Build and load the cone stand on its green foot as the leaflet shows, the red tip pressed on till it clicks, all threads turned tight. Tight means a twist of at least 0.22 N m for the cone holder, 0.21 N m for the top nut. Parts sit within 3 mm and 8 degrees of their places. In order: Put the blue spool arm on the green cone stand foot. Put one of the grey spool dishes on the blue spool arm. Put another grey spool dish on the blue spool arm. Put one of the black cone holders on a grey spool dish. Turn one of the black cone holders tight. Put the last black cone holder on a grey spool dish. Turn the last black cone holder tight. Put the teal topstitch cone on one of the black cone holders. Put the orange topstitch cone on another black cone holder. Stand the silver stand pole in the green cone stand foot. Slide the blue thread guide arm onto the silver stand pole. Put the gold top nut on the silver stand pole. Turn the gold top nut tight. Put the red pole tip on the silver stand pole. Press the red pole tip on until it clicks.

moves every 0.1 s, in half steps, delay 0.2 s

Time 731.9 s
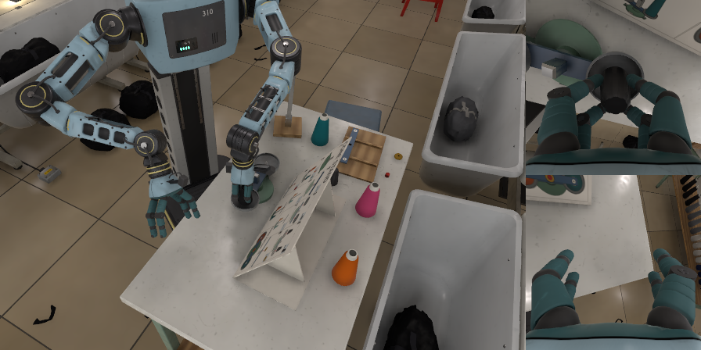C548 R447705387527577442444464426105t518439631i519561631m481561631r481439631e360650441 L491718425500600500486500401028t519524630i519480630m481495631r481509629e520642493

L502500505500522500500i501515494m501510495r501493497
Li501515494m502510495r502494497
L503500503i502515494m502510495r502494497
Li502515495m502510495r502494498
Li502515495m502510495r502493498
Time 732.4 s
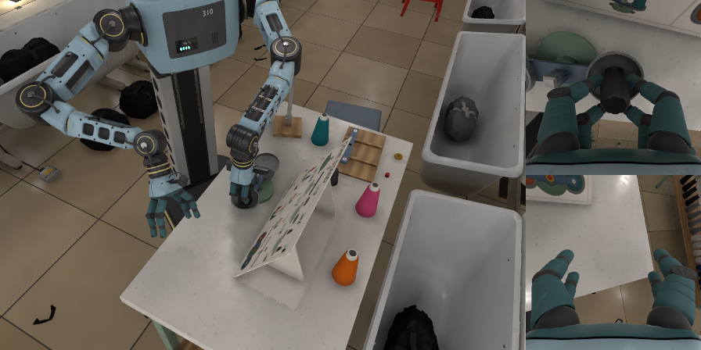C548 R447705387527577442444464426105t518439631i519561631m481561631r481439631e360650441 L491718425500600500470500405028t519524630i519480630m481495631r481509629e520642493

Lt500494499i501508498m501505498r501497499
L503500503500496500500t500501500i500500499m500501500r500500499
L503500503500476500500t500502500i500498500m500498500r500502500e495496496
L503502503500442500500t500504500i500496500m500496500r500504500
L504500501500412500500t500503500i500496500m500495500r500505500
L506500502500394500500t500502500i500498500
L506500502500388500500i500501500r500505501
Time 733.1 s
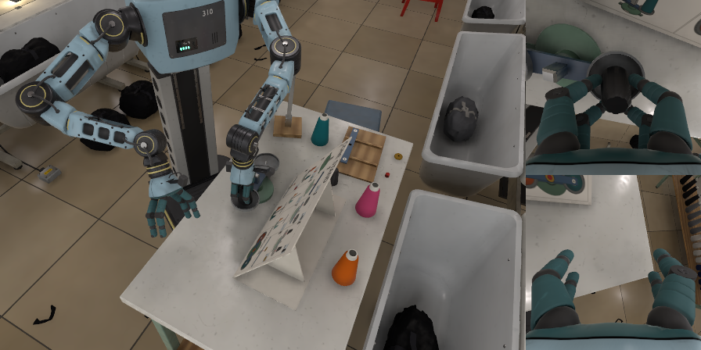C548 R447705387527577442444464426105t518439631i519561631m481561631r481439631e360650441 L491719425500600500495500400036t519528631i519476630m481491631r481510629e520641493

L505500504500386500500t500501500i500502500r500504501e498498499
L505500504500406500500r500503501
L507500505500440500500
Lt499500500
hold
